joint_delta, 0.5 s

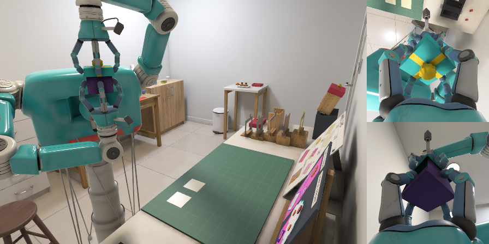R joints 68 17 -81 94 -112 -97 82, 362 0 482, 0 0 100, -99 15 0, 60, tips 0 -37 123, 39 0 123, 0 37 124, -39 0 124. L joints 136 34 -87 76 -41 95 61, 362 0 524, -3 -4 -100, 99 -17 -2, 74, tips 0 45 123, 45 0 123, 0 -43 123, -43 0 123. Torso joints 483. Camera 1042 -125 579, -81 48 -33, 52 85 -4

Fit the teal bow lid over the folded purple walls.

R500500501500500501500499t500499500i497500499m500499500r503500500 L501501501497501504498504t500502500i502500500m500498500r498500500
